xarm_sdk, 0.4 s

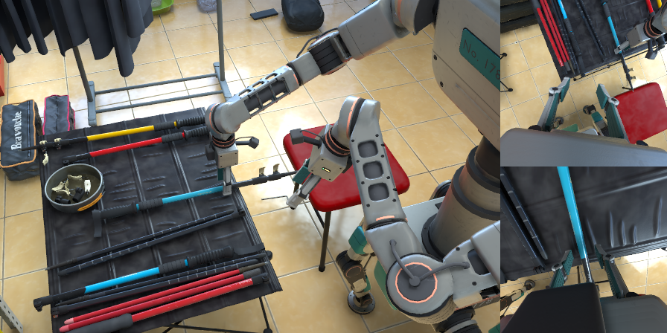R 539 -447 34, 2 -2 -100, 0 -100 2, 52. L 437 -149 299, 33 -23 -92, -52 -85 2, 63. Camera 771 527 1166, -21 -65 -73, -95 30 0
right.set_servo_cartesian([539.4, -446.7, 34.2, 179.0, -1.4, -0.1])
right.set_gripper_position(308)
left.set_servo_cartesian([437.4, -148.9, 298.9, 178.5, -23.4, -31.0])
left.set_gripper_position(369)

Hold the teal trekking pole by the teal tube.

right.set_servo_cartesian([539.6, -446.8, 17.9, 179.0, -1.4, 0.4])
left.set_servo_cartesian([437.4, -148.9, 299.0, 178.5, -23.4, -31.0])
